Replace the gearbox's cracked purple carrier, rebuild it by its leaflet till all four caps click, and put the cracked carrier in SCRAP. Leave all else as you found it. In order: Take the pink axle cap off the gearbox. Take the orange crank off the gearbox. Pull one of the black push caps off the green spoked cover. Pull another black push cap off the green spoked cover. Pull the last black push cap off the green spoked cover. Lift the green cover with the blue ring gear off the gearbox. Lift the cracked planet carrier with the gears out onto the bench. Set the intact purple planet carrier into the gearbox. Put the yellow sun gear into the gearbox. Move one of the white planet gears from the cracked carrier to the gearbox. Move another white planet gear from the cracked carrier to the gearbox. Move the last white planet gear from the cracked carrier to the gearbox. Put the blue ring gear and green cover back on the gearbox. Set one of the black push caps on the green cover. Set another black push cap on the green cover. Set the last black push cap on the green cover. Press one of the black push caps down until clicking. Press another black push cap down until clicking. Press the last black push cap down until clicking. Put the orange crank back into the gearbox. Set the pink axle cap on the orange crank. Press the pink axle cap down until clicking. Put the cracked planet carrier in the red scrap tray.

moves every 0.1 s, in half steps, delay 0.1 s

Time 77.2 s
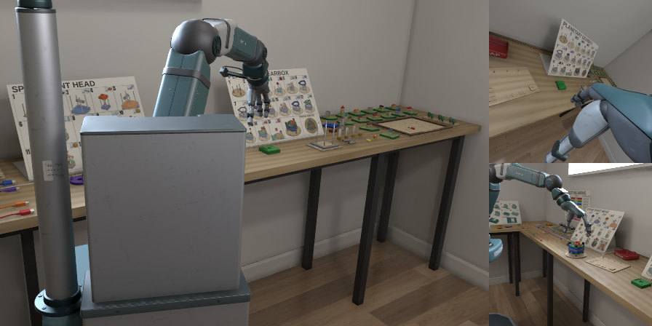C519 R512591613499600500536500593096t515488623i521606624m504606625e474528502

hold
R498500492
R493500480
R485500458
R478498435
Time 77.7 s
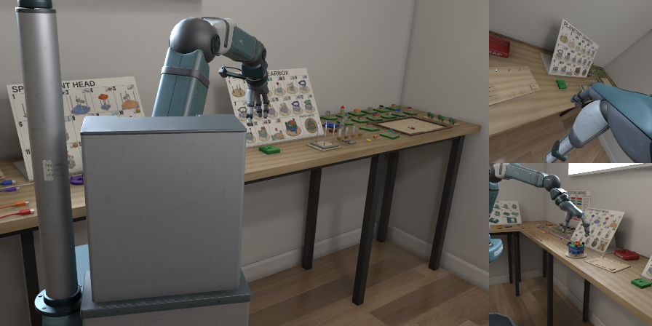C519 R510591608499600500536500593096t515488623i521606624m504606625e473525498

R472498415
R467498403
R463500399
R463500397
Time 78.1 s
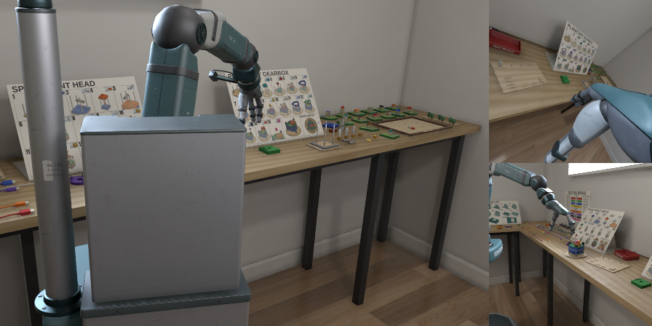C519 R503591589500600501536499593096t515488623i521606624m504606625e466519479

R465500401498500500500
R469500409
R476500429
R485500454
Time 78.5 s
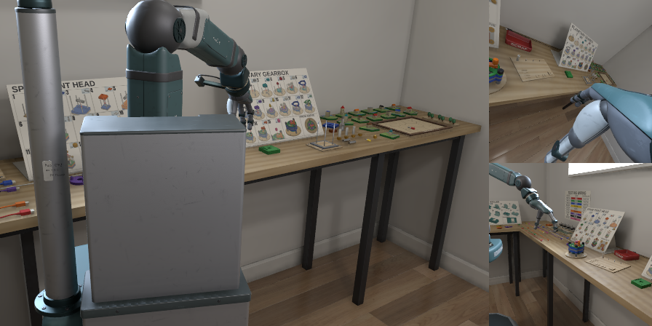C519 R497591570500600501537499593096t515488623i521606624m504606625e459518461

R491500476
hold
hold
hold
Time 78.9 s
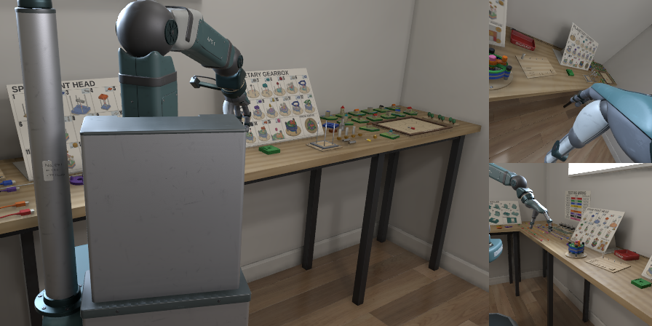C519 R496591567500600500536500593096t515488623i521606624m504606625e458518458

hold
B501500496
B501500489
B502500480
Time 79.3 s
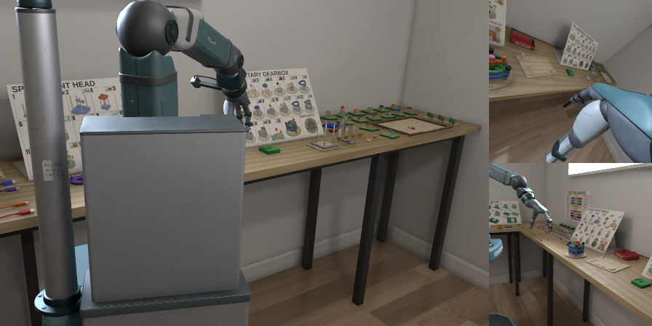C519 R497591567500600500538500593096t515488623i521606624m504606625e458518459

R502500500 B503500472
B505500465
B506500458
B506500452
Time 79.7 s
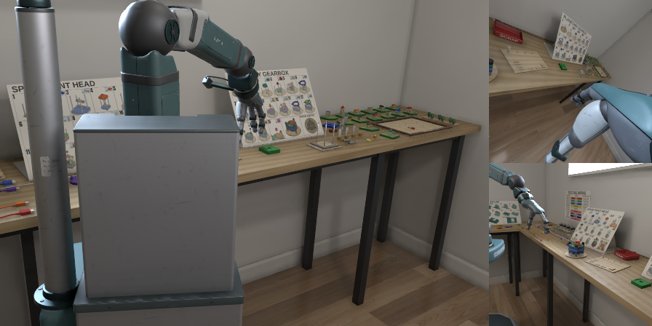C519 R508591565500600500547500588096t515488623i521606624m504606625e459518461

B506500445
R502500498 B507500439
B509499434
B509499429
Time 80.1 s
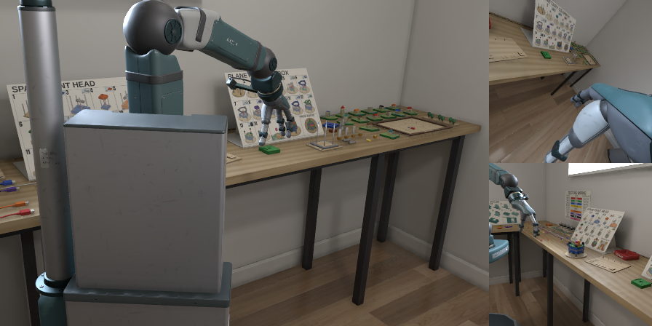C519 R527591558500600500561500579096t515488623i521606624m504606625e460518465

B509499426
R502500499500500500500 B510499423
B511499419
B511499417
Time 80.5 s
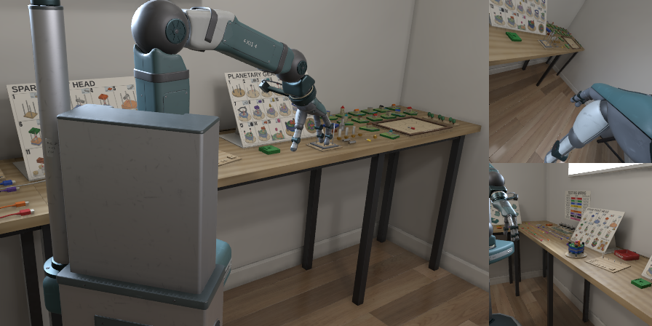C519 R550591545500600500578500563096t515488623i521606624m504606625e463518470

B510499416
B510499415
B511499414
B511499415
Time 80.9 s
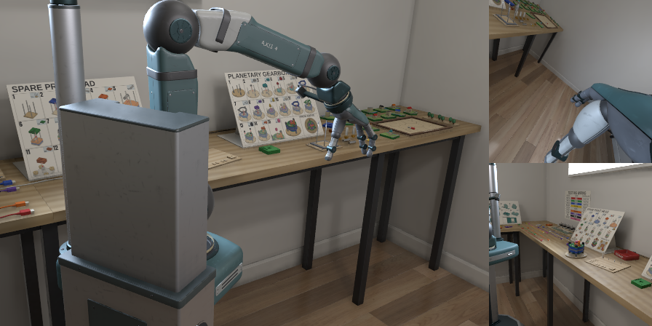C519 R570591525500600500591500541096t515488623i521606624m504606625e467518474

B510499417
B510499419
B510499421
R500500500 B510499425
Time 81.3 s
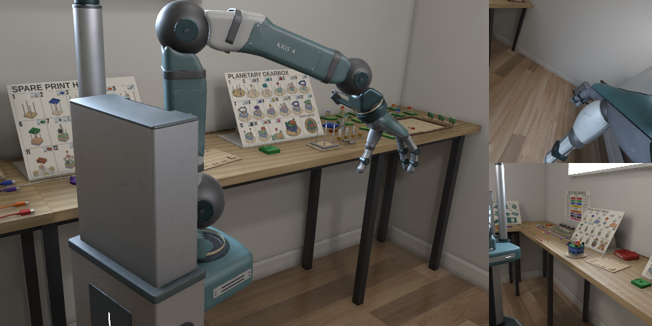C519 R585591502500600500598500518096t515488623i521606624m504606625e472518477

B509499429
B508499434
B507499439
B507499445
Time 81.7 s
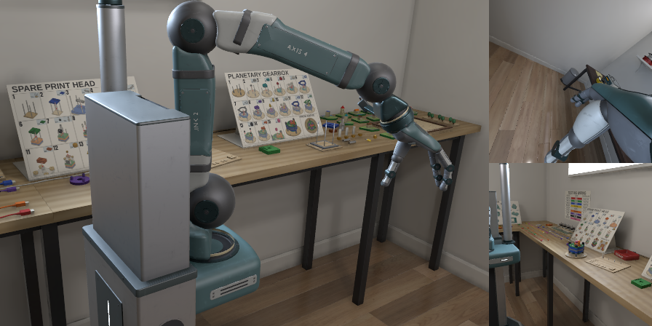C519 R592591480500600500600500498096t515488623i521606624m504606625e477518478

B506499451
R500500500 B505499458
B504499465
B503499472
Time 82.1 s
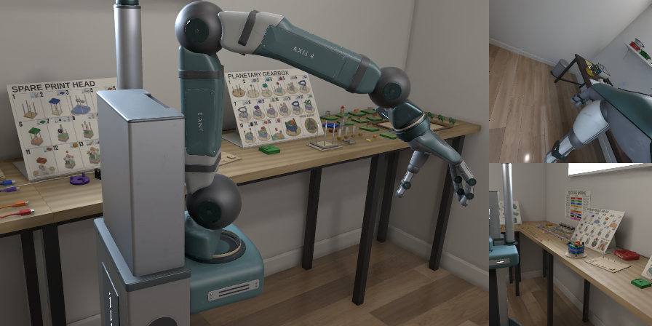C519 R594591466500600500599500485096t515488623i521606624m504606625e480518479

B503499479
R500500502 B502499487
hold
B504499503
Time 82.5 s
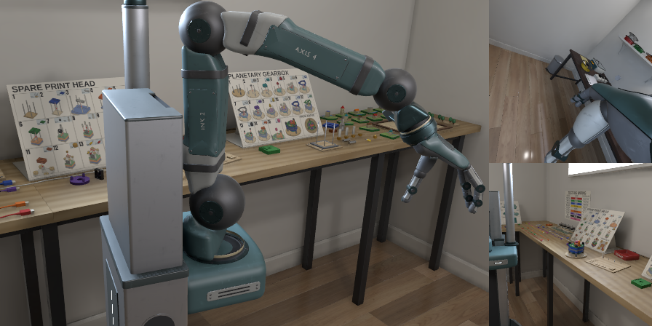C519 R595591462500600500598500481096t515488623i521606624m504606625e481518479

B512500509
B522500518
B531500527
R502500502 B540501535
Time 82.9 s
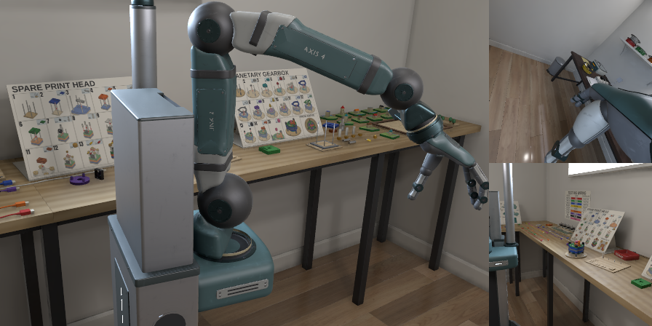C519 R602591469500600500599500485096t515488623i521606624m504606625e488518482

R502500502500498500500 B547502542
B554502546
B560503549
R502500501500500500500 B564504553
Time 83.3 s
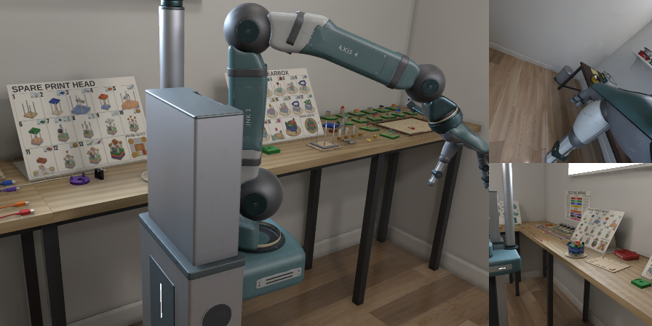C519 R621591494500600500600500497096t515488623i521606624m504606625e506518494

B568504556
B570504554
B572505555
B571505555
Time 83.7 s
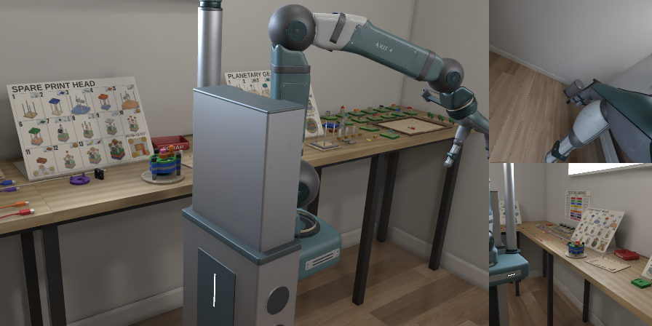C519 R642591531500600500599500513096t515488623i521606624m504606625e529518512

B570505553
B567504549
B564504546
B559503542
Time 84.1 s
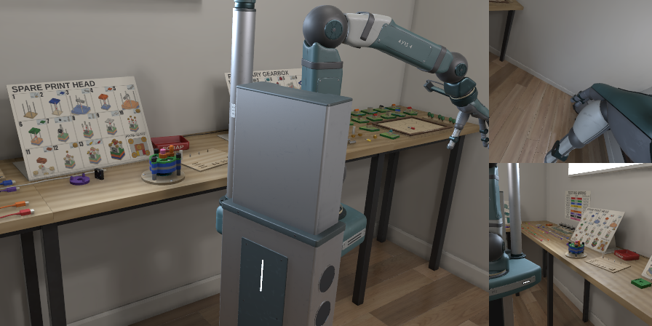C519 R657591570500600500596500529096t515488623i521606624m504606625e547518533

B553503538
R498500499 B545502532
B538502527
B530502520
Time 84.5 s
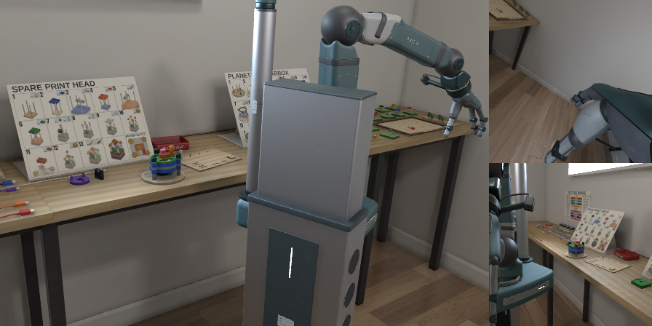C519 R663591597500600500592500538096t515488623i521606624m504606625e558518549

B521501514
R500498497 B511501506
B503501505
B500501514
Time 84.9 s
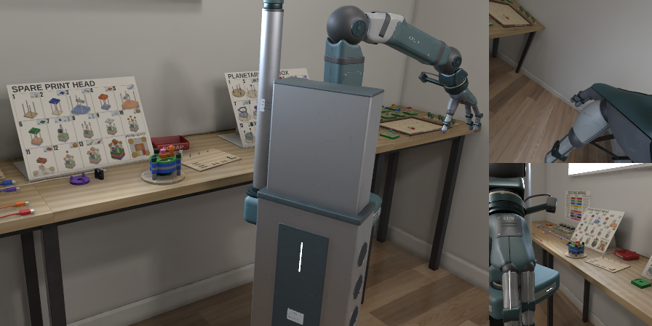C519 R665591605500600500591500541096t515488623i521606624m504606625e561518555

B500501529
B500501545
R499500501 B500501556
B500501566
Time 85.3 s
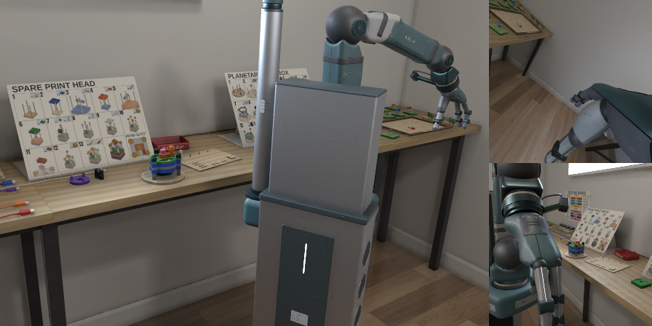C519 R657591616500600500586500551096t515488623i521606624m504606625e560518555

R498500501 B500501572
B500501575
B499501574
B499501571
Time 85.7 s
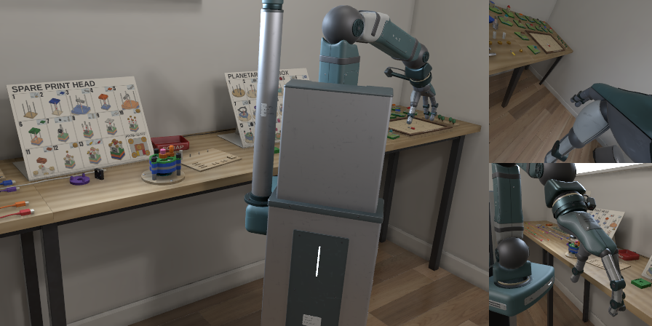C519 R640591636500600500573500568096t515488623i521606624m504606625e558518554

B499501566
B500501557
B500501545
B500501531
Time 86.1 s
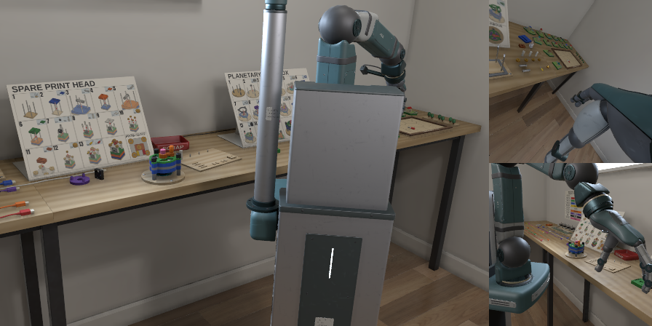C519 R623591648500600500560500580096t515488623i521606624m504606625e557518554

R502500499 B499501516
hold
hold
hold
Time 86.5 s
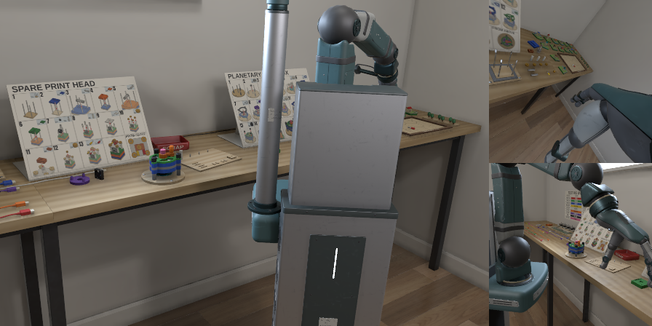C519 R620591649500600500558500581096t515488623i521606624m504606625e556518554

B500500500
E509501
E532503
E565506
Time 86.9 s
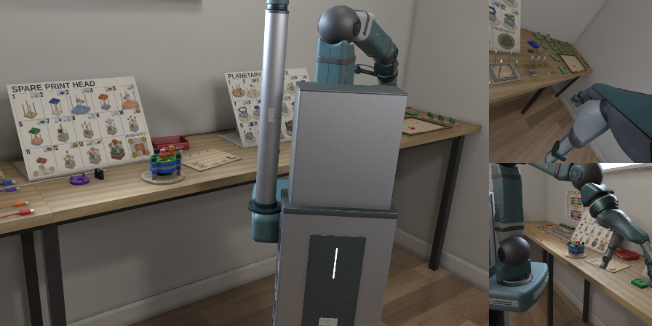C519 R620591650500600500558500581096t515488623i521606624m504606625e556518554

E599510
E624512
E636514
E634513
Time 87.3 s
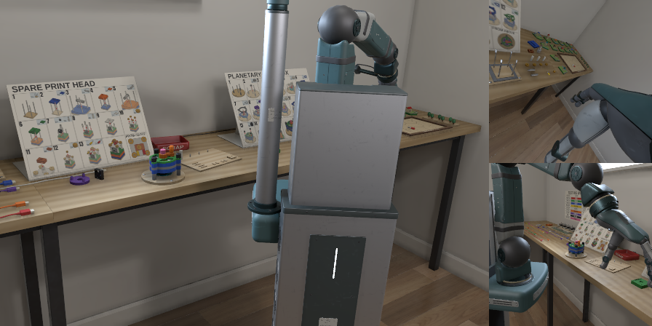C519 R620591650500600500558500581096t515488623i521606624m504606625e556518554

E617512
E587509
hold
hold
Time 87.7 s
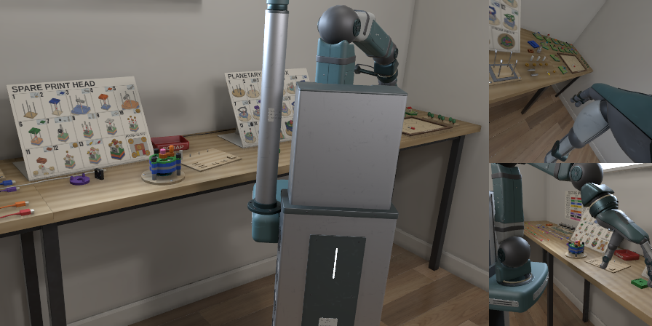C519 R620591650500600500558500581096t515488623i521606624m504606625e556518554

hold
hold
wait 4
Ri499500500m500490500
Ri497500500m500466493
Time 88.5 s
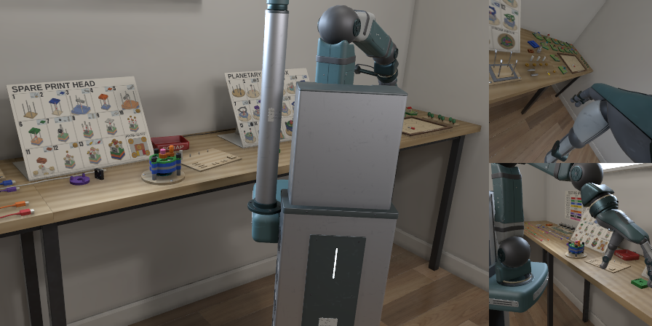C519 R620591650500600500558500581096t515488623i521606624m504606625e556518554

Ri495500500m501445471
Ri495500500m502450457
Rm502471461
Rm501491478
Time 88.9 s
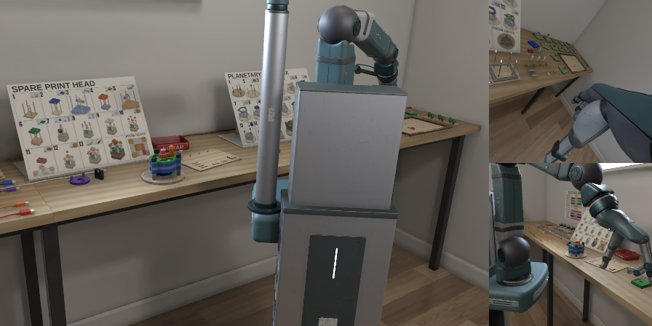C519 R620591650500600500558500581074t515488623i516605624m505548592e556518554

Rm500498492
Rm500500494
hold
R500498500
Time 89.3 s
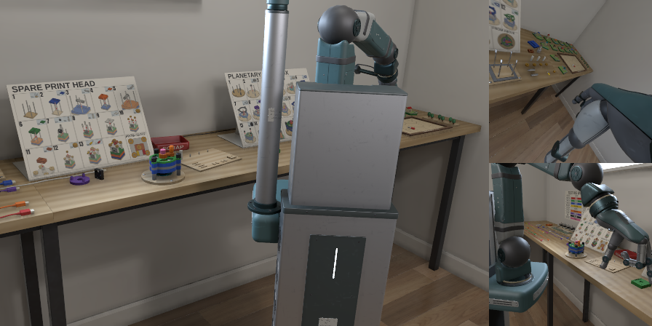C519 R620591650500600500558500581072t515488623i515605624m506544576e556518554

R500488500e500488500
R500472500e500472500
R501458498e500460500
R501448498e498458499
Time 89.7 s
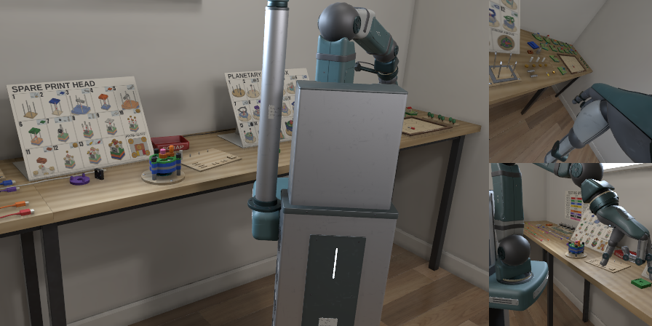C519 R620587650500600500558500581072t515488623i515605624m506544574e556514554

R500448500e498458499
R500456500e500458500
R500460500e502458501
R500460500e500458500
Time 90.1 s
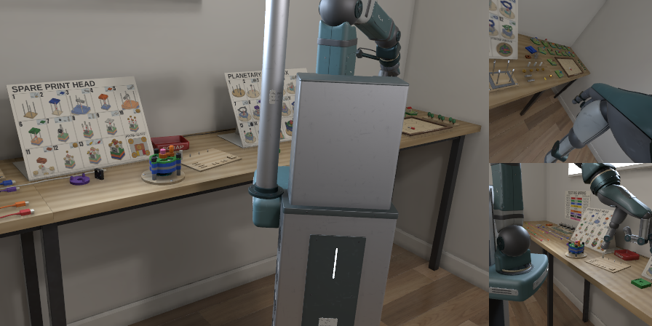C519 R620577649500600500558500581072t515488623i515605624m506544574e556505553

R500460500e500458500
R500460500e500458500
R500460500e500458500
R500458500e500458500
